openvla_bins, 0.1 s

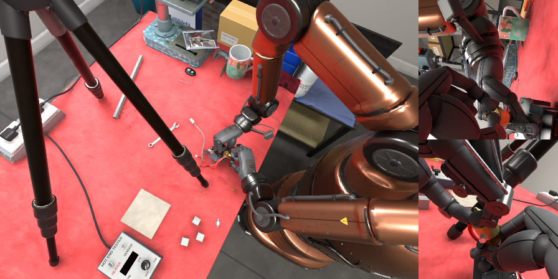R 38 61 690, -17 87 46, -93 2 -37, 0, tips 12 46 100, 18 33 102, 4 28 97, -8 37 47. L 64 46 647, -57 -13 81, -16 99 4, 0, tips 13 -29 91, 16 -43 91, 6 -37 53, -8 -36 47. Camera 1466, 6 -41 -91

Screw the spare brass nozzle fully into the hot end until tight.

128 128 128 128 128 128 0 128 128 128 128 128 128 128 128 128 128 128 128 128 128 128 128 128 128 20 128 130 128 128 126 128 128 128 128 128 128 128
